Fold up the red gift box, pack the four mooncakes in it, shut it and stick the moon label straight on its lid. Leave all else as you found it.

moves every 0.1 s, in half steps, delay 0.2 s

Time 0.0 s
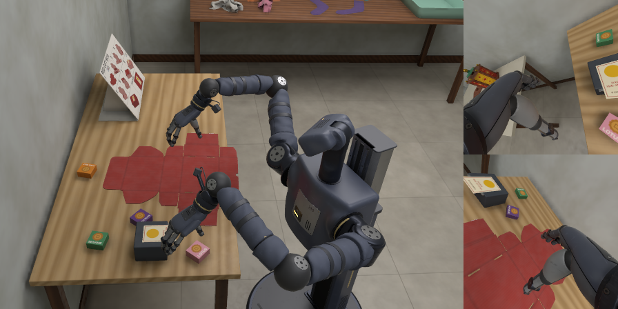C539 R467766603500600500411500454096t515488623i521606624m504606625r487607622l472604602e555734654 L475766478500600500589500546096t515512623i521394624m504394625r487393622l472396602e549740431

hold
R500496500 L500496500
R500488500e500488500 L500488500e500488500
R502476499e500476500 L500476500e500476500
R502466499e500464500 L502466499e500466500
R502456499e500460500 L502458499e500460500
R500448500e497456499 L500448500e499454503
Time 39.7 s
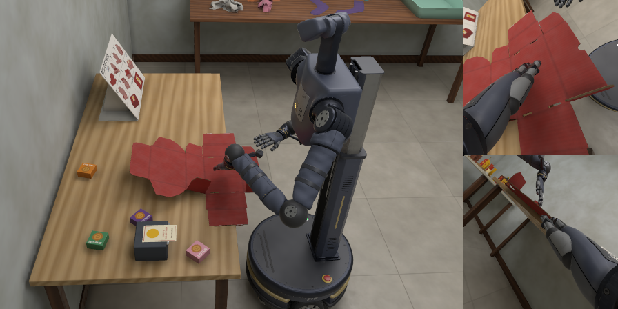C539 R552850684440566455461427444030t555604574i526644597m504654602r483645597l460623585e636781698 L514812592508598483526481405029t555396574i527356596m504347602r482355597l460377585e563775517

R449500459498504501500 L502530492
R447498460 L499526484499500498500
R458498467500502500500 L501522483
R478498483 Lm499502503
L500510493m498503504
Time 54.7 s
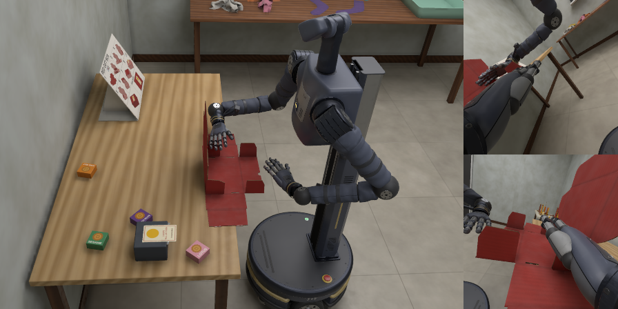C539 R509814649536574443483445418030t555604574i527643597m504654602r482645597l460623585e566792722 L567836622475580554534560427028t555396574i527359600m505347602r482355597l460377585e653780560

L490582549522492512500e445548518
L462554530514494508500e444546509
L442522512507496503500e452536502
L433506506503496501500e456528501
L432504504e458524507
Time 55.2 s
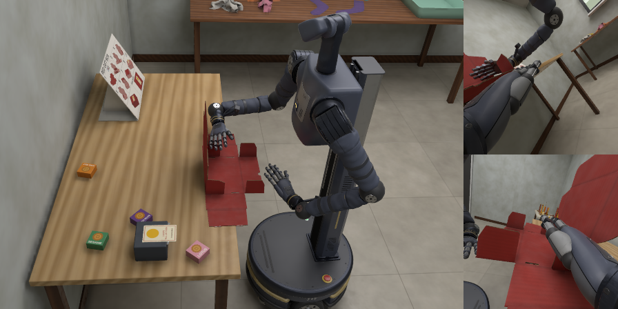C539 R509814649535574443483445418030t555604574i527643597m504654602r482645597l460623585e566792722 L564853634463566565532575443028t555396574i527359600m505347602r482355597l460377585e643789564

L430504505501498502500e457524510
L438500506503498501500e461520510
L474478507509500488500e491504501
L511456510514504477500
L525448510515506472500
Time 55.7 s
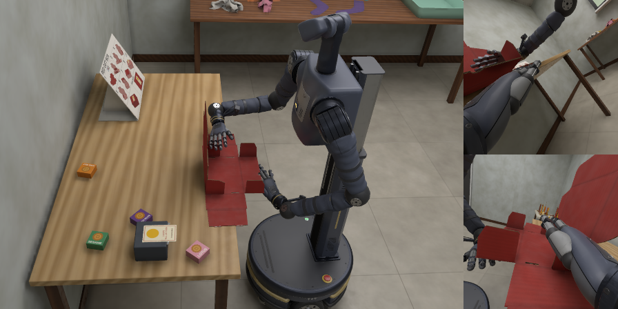C539 R509814649536574443483445418030t555604574i527643597m504654602r482645597l460623585e566792722 L548853635461564566534577446028t555396574i527359600m505347602r482355597l460377585e631796566

L521450508515506467500
L513454506514506465500
L509454506517504466500
L504454507517504466500m499497497
L501454506517506466500
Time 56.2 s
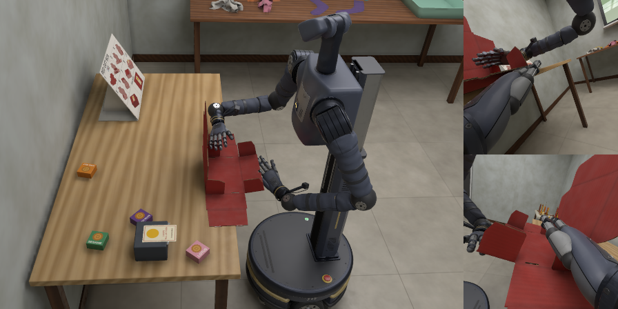C539 R509814649536574443483445418030t555604574i527643597m504654602r482645597l460623585e566792722 L554840638483562576553571454027t555396574i527359600m505350605r482355597l460377585e634793558

L495456503517504466500
L489458502518504465500m498495495
Rl494490510 L485458502518504465500m497494494
L482460502517502466500m497494492e470504467
Rl495489510 L481462500516502464500m497492491
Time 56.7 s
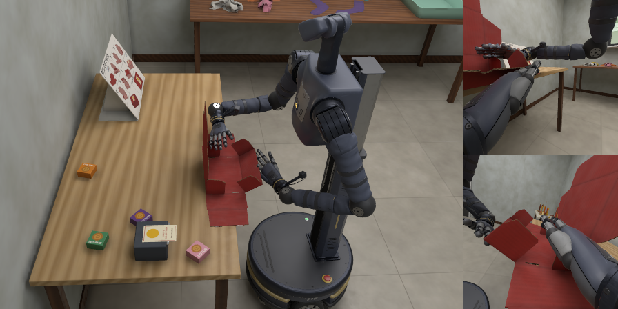C539 R509814649536574443483445418030t555604574i527643597m504654602r482645597l460623585e566792722 L556827640506552586571558460026t555396574i527359600m506352608r482355597l460377585e631792548

Rl495487512 L477464498517502463500m496492490
Rl495486513 L473466498518502465500m496491488
Rl494485513 L471466499517500466500m496491488
Rl494490509 L467468497516500464500m496491488
R504538500506500480500 L465472496515500467500m496491487
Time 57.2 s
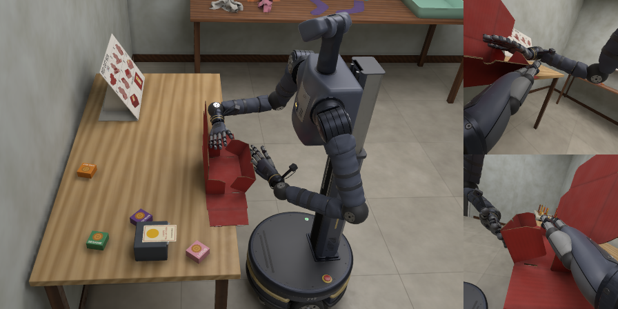C539 R509813649535574442483444419030t555604574i527643597m504654602r482645597l460622586e566792722 L554816640523533592586538465026t555396574i527359600m505350607r482355598l460377585e623793541

R499544498503500493500l494491507 L470484497510500478500m496491487
R492548495500500507500l494491507 L482496497504498491500m497491487
R491550494497500514500 L489504497m497492487
R490550492495500515500l494491507 Lm497492487
R488548491496498517500l495492506 Lm497493487
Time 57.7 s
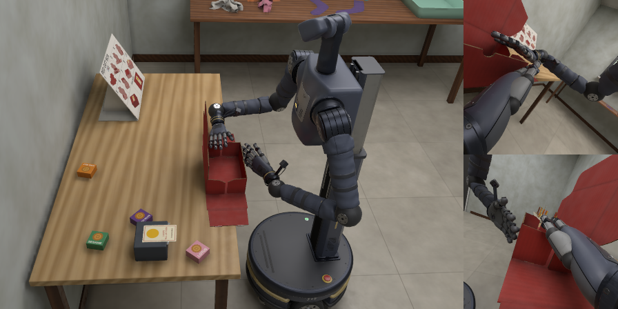C539 R507816649524576439491439421030t555604574i527643597m504654602r482645597l460622587e567793721 L550811640529520593591524466028t555396574i527359600m504347603r482355598l460377585e617794538

R488546491496498517500l496492506 L494504494498498501500m498493487
R491540494499500506500t503499500l497492506 L510508482493504507500m498492485
Rt503498502l497493504 L532512468485510514500m499495490
R501534497t503498503 L541514460481512519500m500499497
Rl498495503 L538516455482510520500m502506510
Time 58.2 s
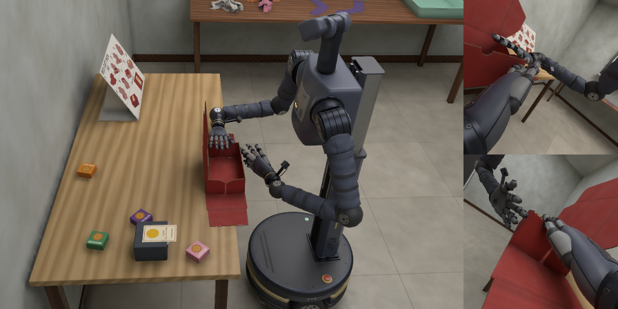C539 R503819647507574433506433426028t553606571i527643597m504654602r482645597l457620588e569795717 L551811639530523593590526464031t555396574i527359600m502341592r482355598l460377585e617793536

Rt501497505l499497502 L527522441481504523500m502505511
Rt502496506 L513526426482498528500m502504509
Rl501497503 L507530420483498529500
Rt503495507 L506530419483498529500m501503504
Rt503495508l502498503 L509530419481496530500e537458477
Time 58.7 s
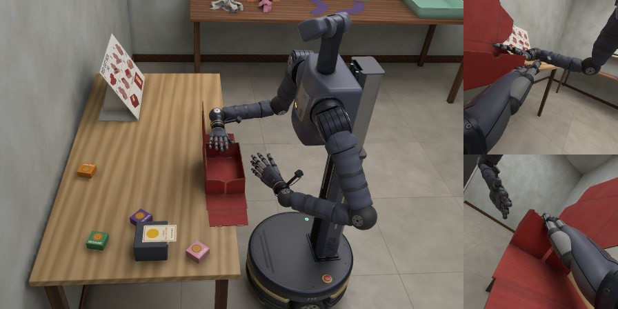C539 R504820647510574434504433426027t554607569i527643597m504654602r482645597l456619587e569795716 L560818621526548584580538454030t555396574i527359600m504344598r482355598l460377585e625784525

Rt502495508l502498503 L509530419481496530500e539460483
Rt502495509l503497504 L507532420480496529500
Rt502494509 L506530426484498527500
Rt502494510l502497504 L504520453489498516500
L499508484496500505500
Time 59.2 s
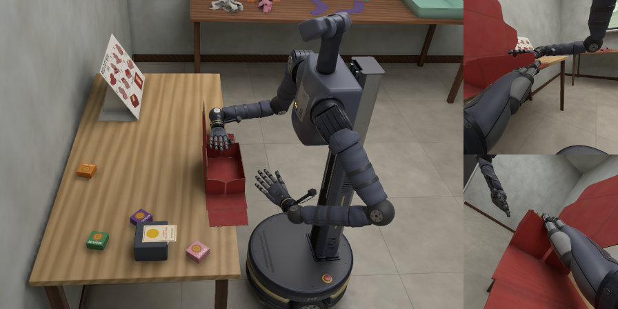C539 R504820647511574433503433426028t555606571i527643597m504654602r482645597l461620587e569795716 L563826599507566575569551449028t555396574i527359600m505346602r482355598l460377585e636773521

Rt502493510l500498503
Rt502493510l500498502
Rt503493510l499498502
Rt504492510
Rl498499501 L494502501
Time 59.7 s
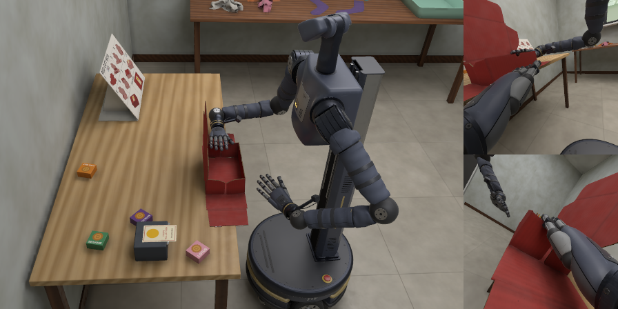C539 R504819647511574433503433426028t555605572i527643597m504654602r482645597l462621587e569795716 L563828595503569573566553447028t555396574i527359600m505346602r482355598l460377585e639771521

Rt504493508
Rl499499500
Rt504492509l499499501
Rt503492510
Rl499499502
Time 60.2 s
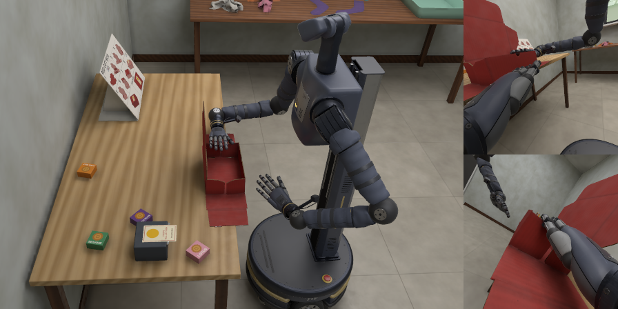C539 R504820647511574433502433426029t556605572i527643597m504654602r482645597l461622586e568795716 L563828595503569573566553447028t555396574i527359600m505346602r482355598l460377585e638772521

Rl498498503
L493510485497494507500
L489528455494486518500
Rl499495505 L487540437492480526500
Rl498495505 L488544432490478530500
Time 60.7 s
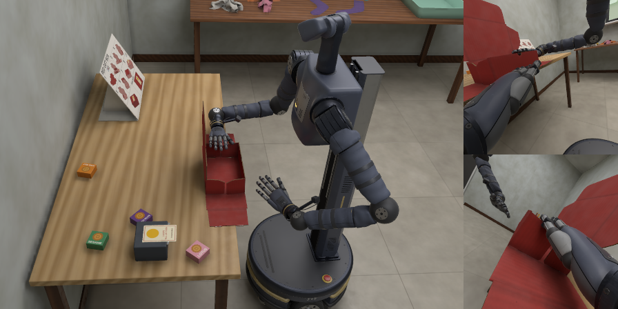C539 R503819647511574433502433426030t556604574i527643597m504654602r482645597l460625583e568795716 L562830592498570572566555448028t555396574i527359600m505346602r482355598l460377585e639772522

Rt503492509 L487544433489478528500e523516549
Rl499498502 L486544431489478528500e511522545
L486546431489478528500e502528548
Rt502493509 L485546434491478527500e492532547
Rt503493509l500498502 L478542434491478527500e479538539
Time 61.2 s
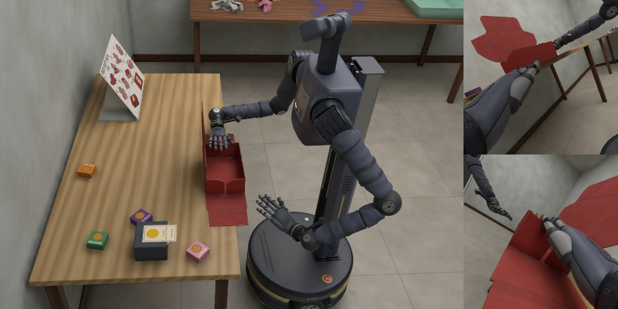C539 R503819647511574433502433426030t556604573i527643597m504654602r482645597l459622585e568795716 L558841573465570562559568456028t555396574i527359600m505346602r482355598l460377585e647776535

Rt502493509 L467540431492478526500e466542528
Rt500494509 L452530438495480519500
Rt500493509 L442514451498486513500
Rt500494509l500498503 L439498467499492506500
Rt500494509l500498502 L442484479498498501500
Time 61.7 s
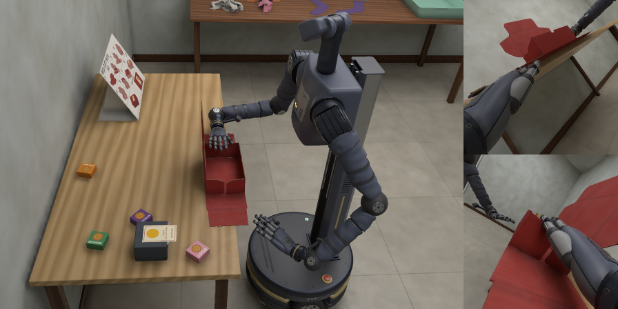C539 R503819647512574434502433426030t556604574i527643597m504654602r482645597l460622585e568795716 L549851555439562549550578463028t555396574i527359600m505346602r482355598l460377585e640786545

Rt497495509 L458464486496504498500
L477438486495510496500e514470454
Rt496495509l500499502 L487426487496520493500
Rt496495509 L483428492496530493500m499499499
Rt495495509l500498503 L476436496495536496500
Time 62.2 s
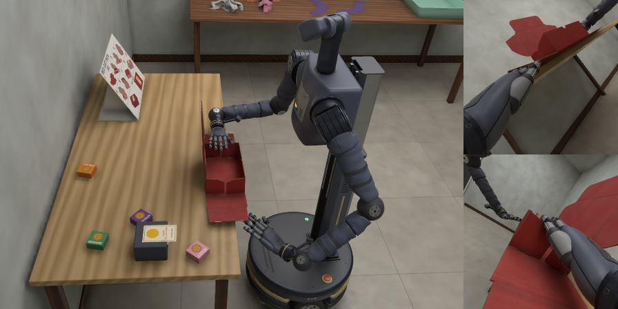C539 R504819647512574434502433426029t554604574i527643597m504654602r482645597l460622586e568795716 L538840550441564549549577459028t555396574i527359600m505347603r482355598l460377585e635786539

Rt495496509l500498503 L472440501498536497500
Rt495496509l500498502 L470444509499536498500e449480437
Rt494496509l501499502 L466448517500538500500m500498497
Rt495495509l500497503 L463452523500538500500m500497497
Rl499497503 L461454529502538499500
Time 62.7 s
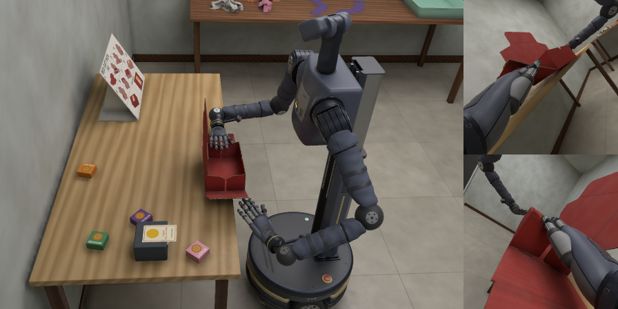C539 R504819647511574433503433426029t552605575i527643597m504654602r482645597l461624585e568795717 L533824551461567563534574442028t555396574i527359600m504348603r482355598l460377585e628778520

Rl499498502 L461454540502534499500
L460456553499530498500m500500499
Rl498498501 L460462565499528498500m500501500
Rt499495507 L458472573500526500500m500499498e428516505
Rl498498501 L467482561500520500500
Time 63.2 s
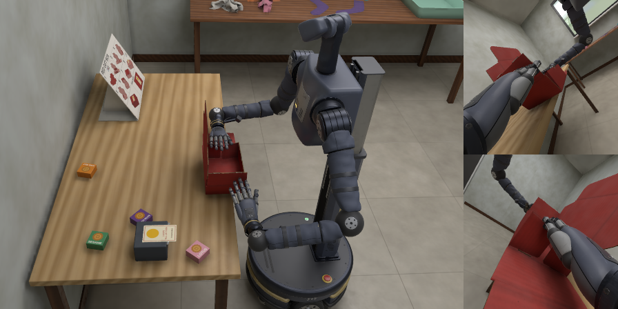C539 R504819647510574433504433426029t549605575i527643597m504654602r482645597l461623585e569795716 L525811562484567572514574434028t555396574i527359600m504347602r482355598l460377585e609778512

Rt500496507l498498501 L481492530500510500500
R501534502t500496507l498498500
Rl498498500 L497504499
Rl498498500
Rt501495506l498498500 Lm499500500
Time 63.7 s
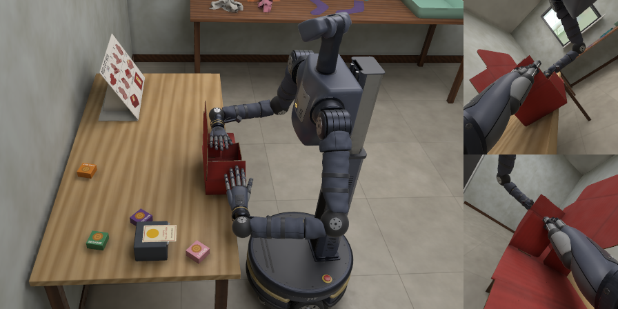C539 R504819647510574433504433426028t548606576i527643597m504654602r482645597l461623585e569795717 L520807571493567574506574433029t555396574i527358600m504346601r482355598l460377585e598781514

Rl498498500 Lt503502501i499500500m500501502
Rt504495506l498499499 Lt517516510i498508508m500506507r500502502l500500501
Rl499499499 Lt522544527i497516514m500516513r502509509l502503504
Rt504495506l499500498 Lt503572542i496524517m500533520r503518514l505508510
Rl499500498 Lt462587540i497522513m500534517r504523516l509514514
Rt504494506l499501497 Lt441574521i498516508m500529510r503526514l509515512
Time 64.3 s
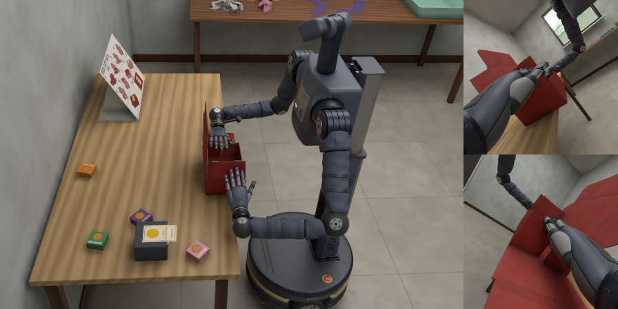C539 R504819647510574433504433426028t548606575i527643597m504654602r482645597l460624584e569795717 L520807571492567574506575434038t572413586i524369610m504352607r483359601l460378586e598781514

Rt506494506l499500497 Lt453543505m500517504r502518509l506510507
Rl498501496 Lt478520497m500512502r501511504l503504503
Rl499501497 Lt492507498m499508501
R502526499t504493508l500499499 Lm499504501l501501501
Rt503493509 Lm500498500
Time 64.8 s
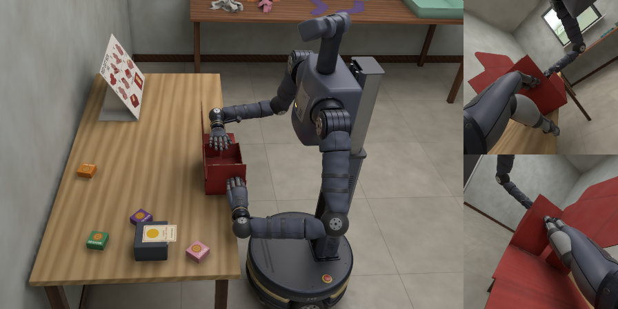C539 R504820647511574434502433426027t550606573i527643597m504654602r482645597l459626580e569795716 L520808571492567574506574434096t518510624i521394624m504394625r487391621l471395601e598781514

Rl500498502 L489492505t500493501i500507501m500507500r500508500l501506503
Rt502494509r500499501l500499502 L471472513t500485501i500512501m500511499r500513500l501509505
Rt501494510l500498503 L457456522t500492501i500512500r500513500l500507504
Rt501494510l500498503 L451450523t500494500i500504500m500505500r500506500l500505503
Rt501493510r500500501l500498503 L458454535t500496500r500503500l500504502
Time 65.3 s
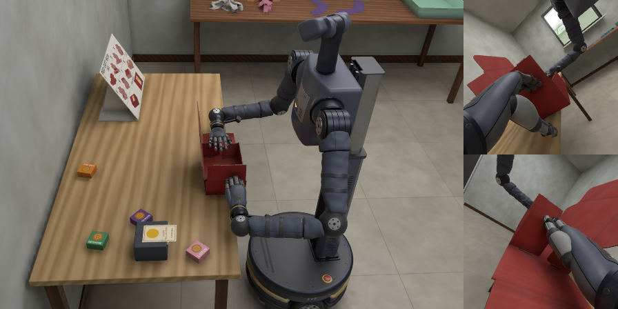C539 R504820647512574434502433426028t551606573i527643597m504654602r482645597l459625579e568795716 L518805572493567574506574433086t515504624i521403626m504404625r487401621l472401605e596781514

Rt500493509r500501500l500498503 L473468559494500499500t500489500i500502500m500503500l500502501
Rt501493510l500498504 L487484567492500498500t500499500i500500499m501500500
Rr500498502l501498504 L494500551492498498500m500499500
Rr500497503 L493510535490498499500i500496500e491498501
Rt504492509r500500499 L495514529490500499500e490498499
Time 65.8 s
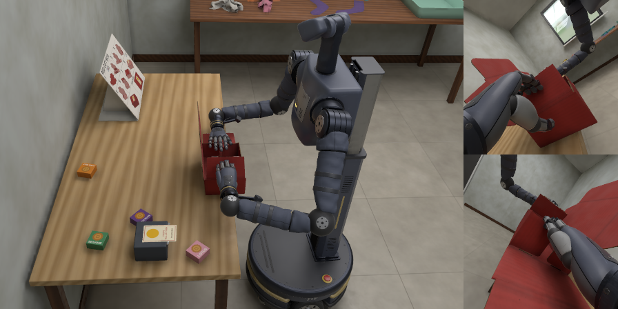C539 R504820647512574433502433426028t549606574i527643597m504654602r482646597l458623582e568795716 L510795584493569572506572431068t515494624i521412625m504411625r487408621l472407608e586782516

R499526498t503492509r500501498l501498503 L494514525490500499500m500497501e490500499
R499518498t505492508l500498504 L495514519487500498500i500501500e490498499
R502508499t504493508l500497504 L494514513486500500500e491494496
R502504499 L496512512487500498500
R502502499t502495506l500498502 L497514511485500498500
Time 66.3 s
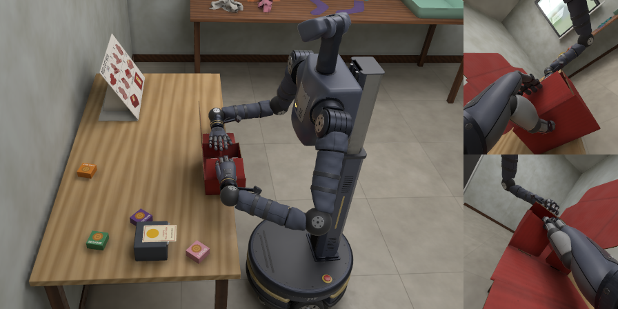C539 R504819647512574433502433426029t550605575i527643597m504654602r482644598l460623584e568795717 L509797591494575566507566425074t515498624i521408625m504409625r487408621l472407608e584782516

Rt502496504l500499501 L499516506477500498500
Rt501498503l501500501 L499520503473500498500
Rt503498501l501501499 L499522503472500496500
Rt503499500 L499520503477500498500m500501500
Rl500500499 L500510500487500498500m500502500
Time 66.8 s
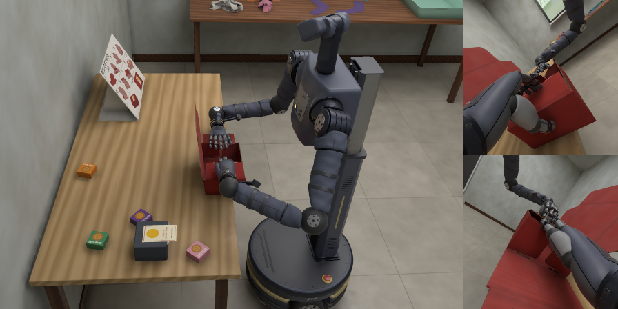C539 R504818647512575435502434425032t550601580i527643597m504654602r482644597l460621587e569795717 L508802593495586550508550414075t515498624i521409625m504407626r487408621l472407608e580779514

Rt501501499
Rt501501499
Rt501501498l499501498 Lm500502500
Rt503499498l499501498 L500504500497500499500t500492500i500501500m500500499r500508500l500507502
Rt504499498l499501498 L500508500493500500500t500488500m500499500r500513500l500511502
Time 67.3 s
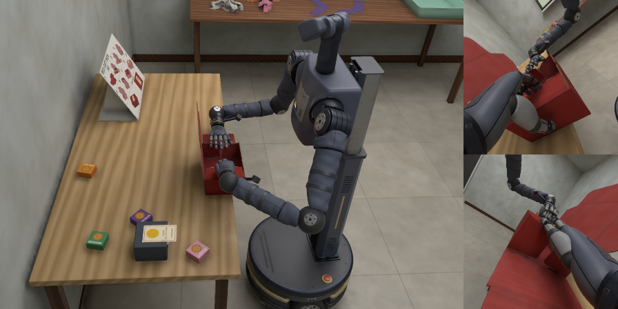C539 R504818647511575435503434425031t551603579i527643597m504654602r482644597l461622586e569795717 L508804592496591541509541409075t515498624i521409625m504407625r487408621l472407608e578778513

Rt501500499l499501497 L499512498488500500500t500488500r500513500l500512501
Rt502500499l499500497 L501512497487500498500t500489500r500499500l500511500
Rt499502499 L500512496487500498500t500495500i500505501m500502500r500497500l500494499
Rt498502499 L501512497487500498500t500496500m500503500
Rt496502499l500501500 L501514497489500497500t500497500i500506500m500504500r500502500l500493499
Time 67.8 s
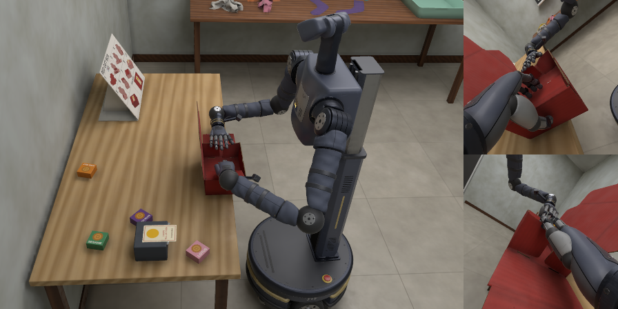C539 R504818647510575435503434425030t554603575i527643597m504654602r482644597l460623585e569795717 L509806592496594534509534407064t515486624i521409625m504406625r487417622l472421610e576777513

Rt498500500l500502500 L501516497492500498500t500497500i500506500m500503500r500501500l501500500
Rl500500501 L501518497493500500500t500496500i500506500m500503500r500501500l500502500
Rt499500501 L501520497493500500500t500496499i500505500m500503500r500501500l500503500
Rt499500501l500498502 L499520498493500500500t500496499i500505500m500504500l500503500
Rt498500501l500499502 L499518498493500500500i500505500l500503500
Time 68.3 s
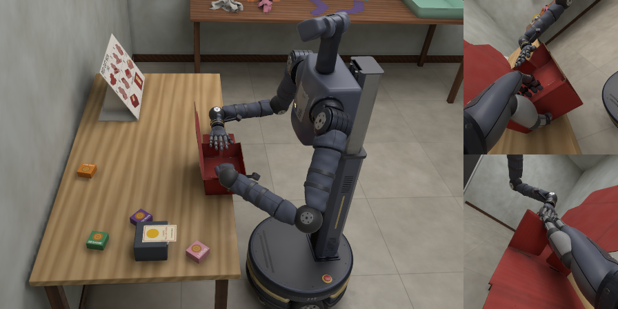C539 R504818647511575435503434425029t553605573i527643597m504654602r482644597l460624583e569795717 L509810591498597525509526404054t515481624i521415626m504411625r487415621l472414609e575776513

Rt497500501l500500501 L499516498494500499500t500497500i500505500m500503500r500501500l500503500
Rl500499501 L501512497494500499500t500497500i500505500
Rt497500501l500500501 L501510497493500500500t500497500i500505500m500502500l500502500
Rt497500502 L499508498493500500500t500496499i500506499m500503499r500501500l500502500
Rl500499501 L499508498493500500500t500495499i500506499m500503499l500502500
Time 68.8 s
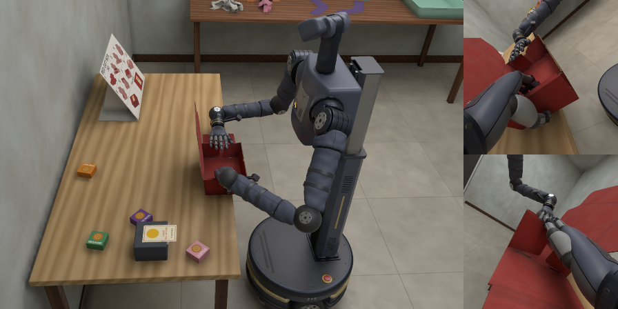C539 R504818647511575435503434425028t552605573i527643597m504654602r482644597l460624584e569795717 L509814590498598520510520402045t515477624i521419625m504416625r487416621l472419609e574777513

Rl500499501 L499508498494500499500t500494499i500506500m500504500r500502500l500502500
Rl500499501 L499506498496500500500t500493499i500506500l500502500
Rl500499501 Lt501492499i500506500m500503500r500502500l500502500
Lt501491498i500506499m500503499r500502500l500503500
Lt501490498i500507499m500504500r500502500l500503500
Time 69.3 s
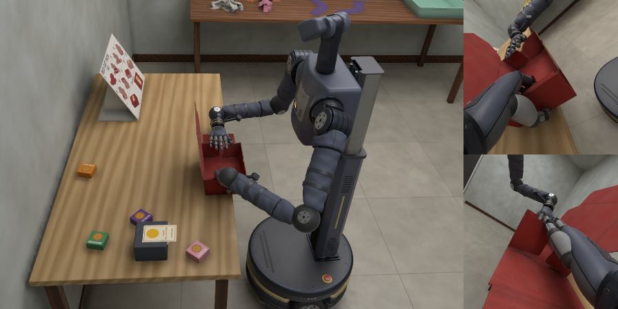C539 R504818647511575435503434425028t550606574i527643597m504654602r482644597l460623585e569795717 L509815589499599514510514402034t515472623i521425625m504421625r487418621l472422609e573777513

Lt501489497i499507499m500504500r500502500l500503500
Lt501488497i499507499m500503500r500502500
Lt501488497i500508499m500504500r500502500l500503500
Rt499500501 L500500500t501488496i500508498m500503499r500503500
Rl501500500 L499500498t501487496i500509498m500504499l501503500
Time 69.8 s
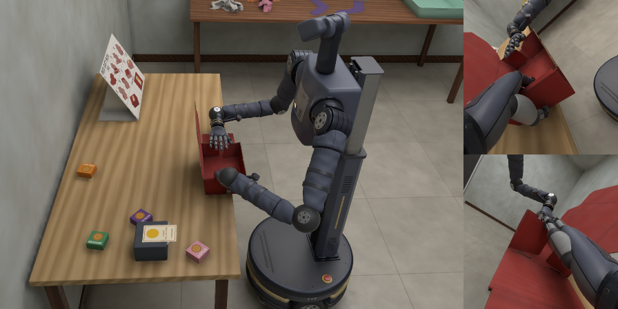C539 R504818647511575435503434425028t550606574i527643597m504654602r482644597l460622585e569795717 L509816589498599514510514401023t516466622i521430625m504426625r487421621l472426609e573776513

Rt500499501 L500500496502500499500t501486496i500510498r500503500
Rt501499501 L501498494i500511498m500503500r500503500l500502500
L501498494503500501500t501486495i499513497m500504500r500503500l500502500
Rt500499501 L500500496t501485494i499515496m500505499r500503500l500502500
L500500496503500501500t501484494i499515496m500505499r500503500l500502500
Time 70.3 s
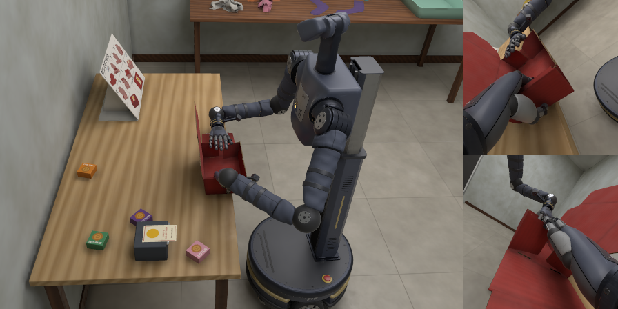C539 R504818647511575435502434425028t550605574i527643597m504654602r482644597l460623585e569795717 L509816588499599515510515402017t516462622i521431625m504429624r487425621l473430609e574776513

R500504500 L501500494504500500500t502483493i500515496m500505499r500503499l500502500
R500510500t499500501l500500501 L501498494t502482493i500515496m500505499r500503499
R500516500 L500498496t502481492r500503500
R502520499t498500502 L498498497t502480491i499515496m500504499l500502500
R502526499l500497504 L498498497t502479490i499514495m500504499r500502500
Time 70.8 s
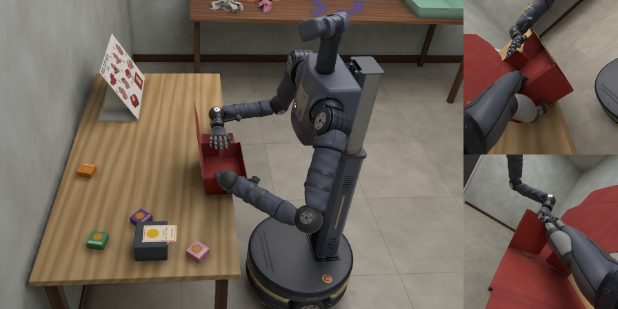C539 R504819647511575435502434425028t550605574i527643597m504654602r482644597l460624584e569795717 L509816587498598517510517402009t516459622i521436625m504434624r487430621l472432609e575776512

R502530499 L497498495t502478490i499515495m500504499r500503500l501503500
R500532500t501497503l499496505 L497498495t503477489m500504499r500503499
Rt502497504l498495505 L497498495t503476488i499515495m500504499r500503500
Rt504496505l497494506 Lt503475487i499517494m500505498r500503500
R502528499l497494506 L495498496503498501500t503474486i499518493m500506498l500503500
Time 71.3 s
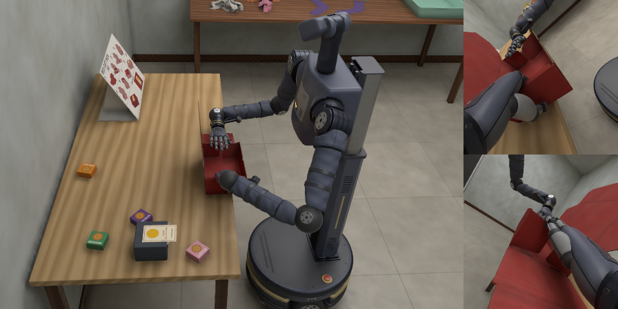C539 R504819647509574433504433426026t547608572i527643597m504654602r482644597l462626581e569795716 L510816587498599516509516402004t516457622i521439625m504437623r488434621l472433609e575776512

Rl497496504 Lt503473486i500519493m501507498r500503499
Rl497496504 L495500496500498500500t503472485i500520492r500503499
Rt506495506 L496508498494498499500t504471484m500508497l500503500
Rt506495507l497496505 L494518499490496499500t504470483i499522491
Rl497495505 L496526500487498498500t504469482m500509496r501503499l500503500
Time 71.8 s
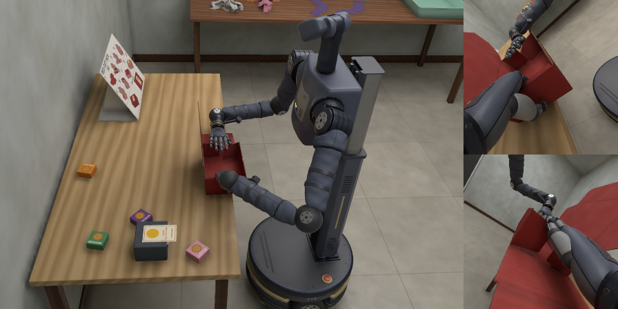C539 R504820647510574433504433426025t545608571i527643597m504654602r482644597l461624583e569795716 L510816587499599515508515402003t516456622i521438625m505438624r487437621l473435609e574776512

Rt507494507 L497530499486498497500
R498526501t506494507l497495506 L497530499t504466479m501509497l500503500
Rt507494508l498494507 L499530498495500496500t504465478i495522490
Rt510493508l498493508 L499530498
Rt509493508l498494506 Ll500504499
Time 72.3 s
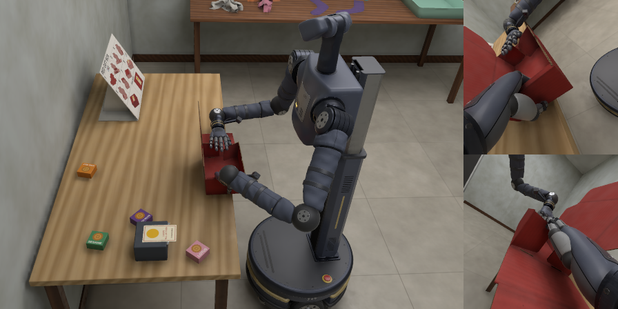C539 R504820647510574434504433426026t543608573i527643597m504654602r482644597l460623584e569795716 L509816587498600507510507401003t517456622i525439625m504438623r488438620l473437609e572775513

Rt509493507l498495505
R498526501t515490507 L497530499495500496500t503469482i495520492m500508497r500502500
R498520501t511491507 L497528502491498496500t501476487i495516494m500505498r500501500l500503500
R500506500t515490507 L497526502491496496500t500482492i496513496m500504499l500502500
R500482500t517491506l498497504 L494526501493496497500t500485494i497511497m500502500
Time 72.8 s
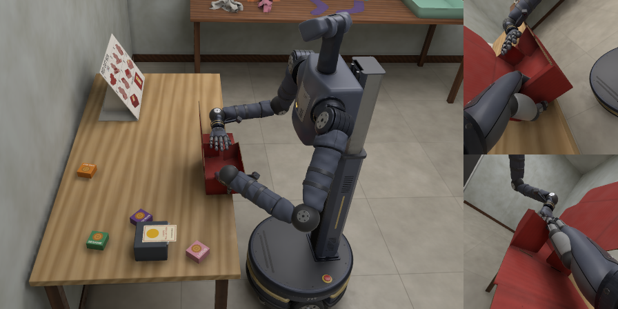C539 R504820647509574433504433426026t543607574i527643597m504654602r482644597l460622586e569795716 L509816587498600506509507401003t518456622i525438625m505438624r488437620l472438609e571776513

R503464512503502498500t514492505 Lt500488495i498509497r499500500
R517464543506510501500t509493504l500501500 Lt500489496i499508498m500501500
R533474572508518505500t500502497l502501499 Lt500490496i499507498
R540486588509522506500t498506494l502502497 L499516498t499491497i499506498
R544494593507524507500t498506494l501503496 Lt499491497
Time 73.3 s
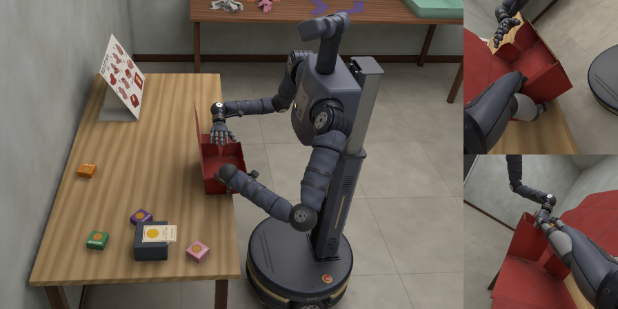C539 R505813651508576436500436423037t559597581i527643597m504654602r482644597l458619590e573794721 L509818587500600503511503401005t517458623i522439625m505438624r487437621l472439610e571776514

R547504586506526506500t497504497 Lt500492497i499505499
R553518573503528505500l500503496
R560538552496530505500t500500499 Lm499500500
R566556539490532504500 Li500504499
R569564532488534503500t499500500
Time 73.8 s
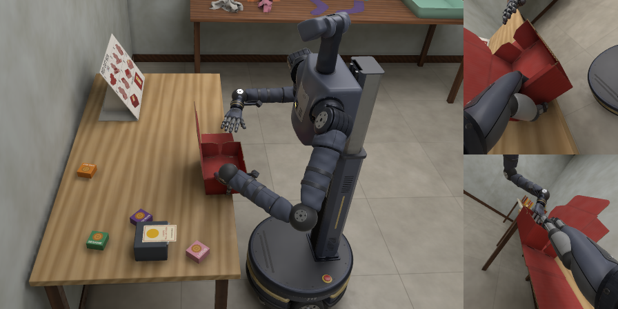C539 R518812674488580441485440422030t557603575i527643597m504654602r482644597l460620589e600785731 L509818587500600503511503401005t516459623i521439625m505438624r487437621l472439609e571776514

R570564530488534503500
R570562530489534505500
R561554526490530504500
R533532515496518500500e529492468
R507512503e507496496
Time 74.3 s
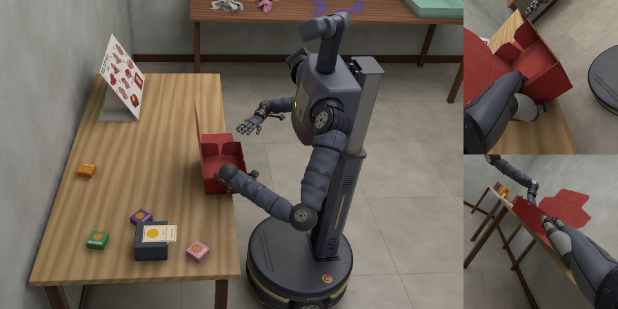C539 R536828684466572440465431437030t555604575i527643597m504654602r482644597l461620589e628782713 L509818587500600503511503401005t517459623i521439625m504438624r487437621l472439609e571776514

Re499498506
hold
R498514497498500501500
R501556490492504503500e482516497
R499588491489510502500e467530492
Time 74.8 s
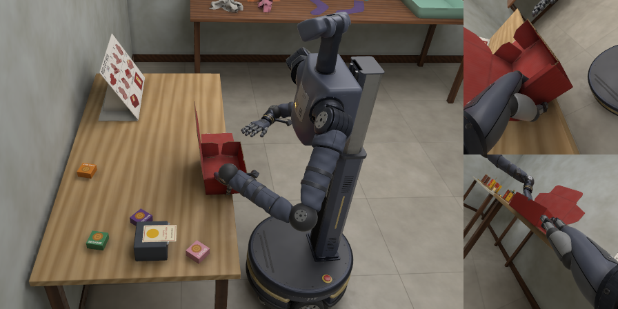C539 R540832686461571441461429441030t555604575i527643597m504654602r482644597l461620589e632781709 L509818587500600503511503401005t517459623i522439625m504438624r487437621l472439609e571776514

R483588503489514505500e453538492
R461566513491514508500e445538494
R442534520495512508500
R436506518499508506500
R443484510
